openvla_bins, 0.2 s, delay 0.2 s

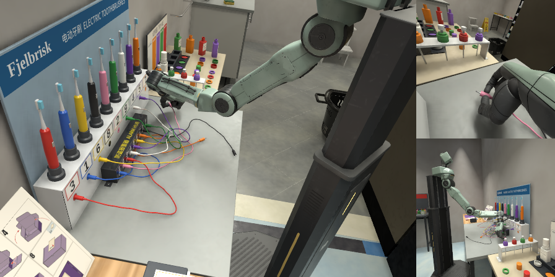R -189 -160 1511, -30 54 79, 85 -22 48, 0, tips 23 41 128, 25 67 130, 8 54 76, -13 51 67. Base. Camera 844, 11 -79 -60

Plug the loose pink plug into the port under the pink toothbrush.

124 121 94 125 114 121 0 128 129 128 128 127 128 128 128 128 128 128 128 128 128 128
